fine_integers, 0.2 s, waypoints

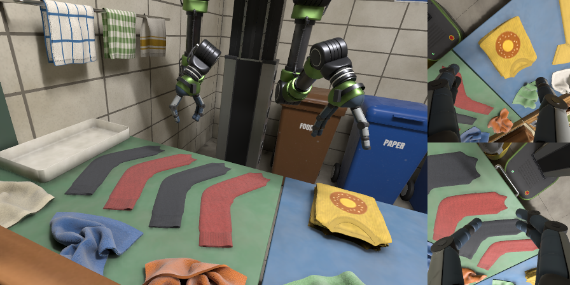R 351 -110 968, 0 0 -100, -82 57 0, 59, tips 0 -39 145, 12 37 146, -12 37 146. L 401 389 1027, 11 13 -99, 63 75 17, 126, tips 0 75 145, 12 -74 147, -12 -74 147. Base. Camera 1111 264 1273, -86 -29 -43, -36 93 8
35119,-11045,96764,-14483,27856,23,5851,0,-3850,14499,1151,3711,14635,-1152,3711,14635,40117,38916,102746,10538,28893,2481,12610,0,7518,14543,1151,-7409,14653,-1151,-7409,14653,0,0,0

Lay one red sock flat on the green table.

35118,-11008,94414,-14482,27863,22,5909,0,-3877,14501,1151,3782,14642,-1151,3782,14642,40124,38957,100378,10534,28887,2473,12610,0,7520,14542,1152,-7410,14652,-1151,-7410,14652,5,3,0
